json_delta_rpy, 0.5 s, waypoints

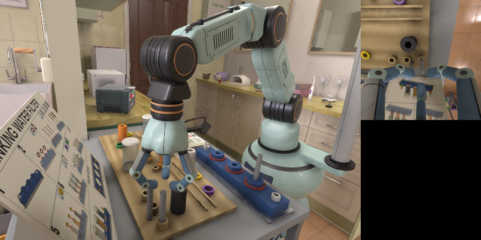R 557 156 122, 0 0 -100, 52 86 0, 28, tips 0 -22 132, 19 11 132, -20 11 132. Base. Camera 719 475 382, -49 -82 -31, -87 50 6

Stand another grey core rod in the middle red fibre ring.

{"arm": {"position": {"x": 2.4, "y": 3.4, "z": -15.6}, "rotation": {"roll": 0.0, "pitch": -0.1, "yaw": 0.0}, "thumb": {"thumb_x": 0.0, "thumb_y": 0.1, "thumb_z": 0.0}, "index": {"index_x": 0.0, "index_y": 0.0, "index_z": -0.1}, "middle": {"middle_x": 0.0, "middle_y": 0.1, "middle_z": -0.1}}, "base": {"forward": -0.2, "left": 0.1, "turn_left": 0.0}}
